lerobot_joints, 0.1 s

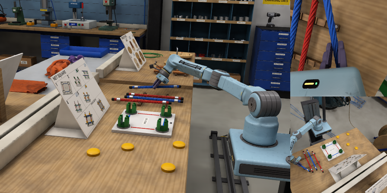R joints 70 91 103 44 139 -89 -31, 616 -490 53, 58 30 -76, 47 -88 1, 15. Torso joints 523. Camera 388 1427 616, 14 -94 -31, -99 -16 4
{"j1.pos": 69.8, "j2.pos": 90.8, "j3.pos": 103.3, "j4.pos": 43.7, "j5.pos": 139.3, "j6.pos": -89.3, "j7.pos": -30.8, "grip.pos": 21, "t1.pos": 522.6}

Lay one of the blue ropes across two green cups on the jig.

{"j1.pos": 74.6, "j2.pos": 89.9, "j3.pos": 101.0, "j4.pos": 56.7, "j5.pos": 135.5, "j6.pos": -82.3, "j7.pos": -22.4, "grip.pos": 11, "t1.pos": 522.7}
